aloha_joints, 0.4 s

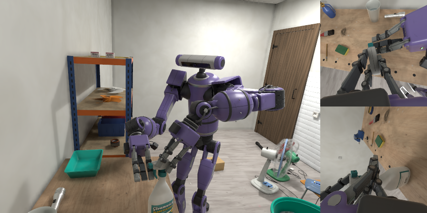R joints 67 0 2 65 -139 63 -128, 770 154 1090, 51 72 -47, -26 -39 -88, 0. L joints 96 74 -79 94 86 -47 21, 713 197 1140, 55 -27 -79, -43 -90 0, 24. Torso joints 516. Camera 1228 557 1529, -77 -58 -26, -61 79 5
[1.677, 1.290, -1.387, 1.639, 1.501, -0.817, 0.360, 0.18, 1.170, 0.001, 0.032, 1.143, -2.432, 1.099, -2.236, 0.00, 0.516]

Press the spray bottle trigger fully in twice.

[1.676, 1.280, -1.390, 1.631, 1.487, -0.809, 0.367, 0.00, 1.166, -0.005, 0.026, 1.158, -2.426, 1.109, -2.231, 0.00, 0.516]
